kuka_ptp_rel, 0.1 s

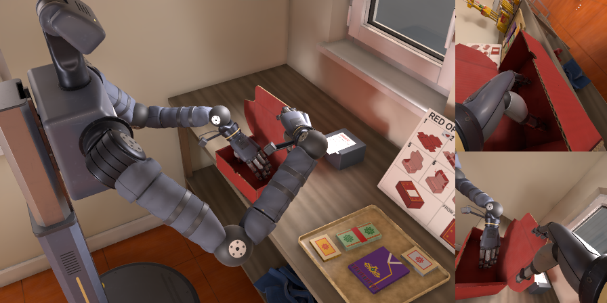R joints 39 36 -18 94 99 -71 -51, 563 -149 1018, 19 51 -84, 22 81 54, 96, tips 15 -12 123, 21 106 124, 4 106 125, -13 107 122, -28 104 102. L joints 31 19 -45 91 47 -60 -44, 534 8 775, 30 1 -95, -17 99 -4, 96, tips 16 13 122, 21 -101 125, 4 -106 125, -12 -107 122, -28 -104 102. Torso joints 686. Base. Camera -27 -1022 1808, 32 71 -63, 89 -45 -5

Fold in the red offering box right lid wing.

R: PTP_REL {A1 3.17, A2 -2.56, A3 0.26, A4 -5.27, A5 1.48, A6 -0.55, A7 -0.96}
L: GRIP(86.2)
L: SET_thumb({thumb_x -2.2, thumb_y -1.0, thumb_z -0.4})
